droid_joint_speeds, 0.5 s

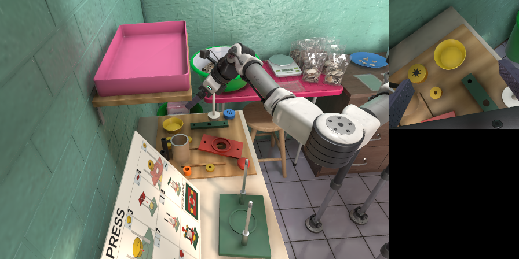R joints -27 89 85 113 123 70 -54, 760 -306 168, 55 -37 -75, -58 -81 -3, 110. Torso joints 608. Base. Camera 919 444 678, -15 -74 -65, -97 23 -5

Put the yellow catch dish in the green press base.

[0.05, -0.18, 0.10, -0.23, 0.46, -0.23, -0.14, 0.00, 0.000, 0.000, 0.000, 0.000]
